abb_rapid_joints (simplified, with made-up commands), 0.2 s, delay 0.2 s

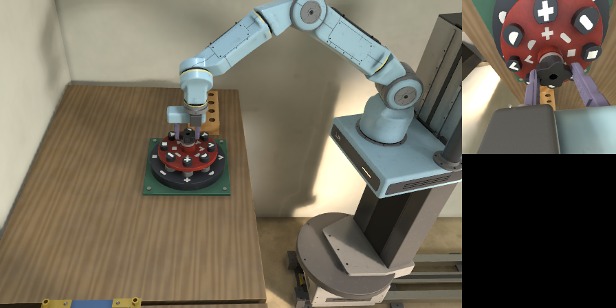R joints 15 52 19 75 -36 67 -88, 682 -45 127, 0 0 -100, 98 -22 0, 46. Torso joints 580. Camera 926 880 880, -28 -71 -65, -95 31 7
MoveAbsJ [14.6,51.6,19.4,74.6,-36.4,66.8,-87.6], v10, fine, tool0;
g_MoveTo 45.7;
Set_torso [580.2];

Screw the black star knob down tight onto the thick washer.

MoveAbsJ [7.8,51.8,9.4,71.5,-27.0,67.4,-41.6], v200, fine, tool0;
g_MoveTo 36.6;
